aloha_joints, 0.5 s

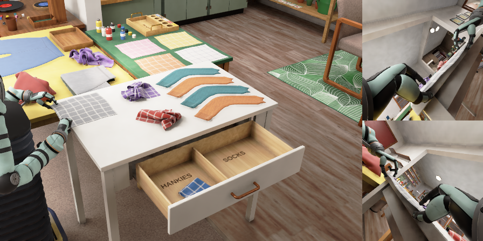R joints -6 36 -39 116 -28 6 44, 344 -57 852, 51 57 -64, 43 48 77, 10, tips 13 24 105, 13 56 105, 6 36 63. L joints -22 35 -21 118 -33 15 45, 344 164 853, 62 -45 -64, -52 37 -77, 12, tips 13 -22 104, 13 -56 105, 6 -36 63. Torso joints 288. Base. Camera -32 -1542 1853, 46 70 -55, 84 -54 2
[-0.376, 0.607, -0.367, 2.055, -0.573, 0.256, 0.783, 0.15, 0.013, -0.022, 0.104, 0.013, -0.056, 0.105, 0.006, -0.036, 0.063, -0.106, 0.627, -0.685, 2.018, -0.493, 0.113, 0.767, 0.12, 0.013, 0.024, 0.105, 0.013, 0.056, 0.105, 0.006, 0.036, 0.063, 0.288, 0.000, 0.000, 0.000]

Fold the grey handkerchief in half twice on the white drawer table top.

[-0.399, 0.619, -0.354, 2.074, -0.570, 0.263, 0.782, 0.00, 0.013, -0.029, 0.104, 0.014, -0.047, 0.105, 0.006, -0.036, 0.063, -0.123, 0.643, -0.677, 2.041, -0.491, 0.116, 0.767, 0.00, 0.013, 0.035, 0.105, 0.014, 0.045, 0.106, 0.006, 0.036, 0.062, 0.288, 0.000, 0.000, 0.000]
